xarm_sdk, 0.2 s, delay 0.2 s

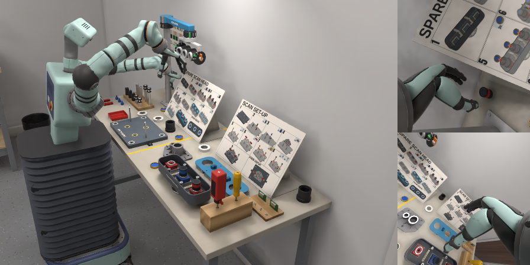R 391 -403 1264, 0 1 -100, 100 0 0, 81, tips 13 -10 103, 18 89 104, 3 90 105. L 700 235 938, 15 11 -98, -92 37 -10, 52, tips 13 -7 104, 18 -72 105, 3 -72 105. Base. Camera -184 -1764 1746, 41 79 -46, 89 -45 1
right.set_servo_cartesian([391.2, -403.4, 1263.5, 179.9, -0.4, 90.0])
right.set_gripper_position(850)
right.move_thumb(12.7, -10.4, 103.3)
right.move_index(17.8, 89.0, 104.3)
right.move_middle(3.4, 89.6, 105.3)
left.set_servo_cartesian([700.1, 234.8, 938.0, -174.0, 9.1, -110.9])
left.set_gripper_position(545)
left.move_thumb(12.6, -7.2, 104.5)
left.move_index(18.2, -71.6, 105.3)
left.move_middle(3.2, -71.5, 105.2)
base.move(0.0, 0.0, 0.0)

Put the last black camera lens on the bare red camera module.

right.set_servo_cartesian([391.1, -404.1, 1263.4, 179.9, -0.5, 90.0])
right.move_thumb(12.6, -10.3, 103.3)
left.set_servo_cartesian([739.9, 236.0, 899.6, -173.1, 10.2, -110.4])
left.set_gripper_position(548)
left.move_thumb(12.7, -7.0, 104.5)
left.move_index(18.2, -71.7, 105.4)
left.move_middle(3.2, -71.6, 105.2)
base.move(0.0, 0.2, 0.0)
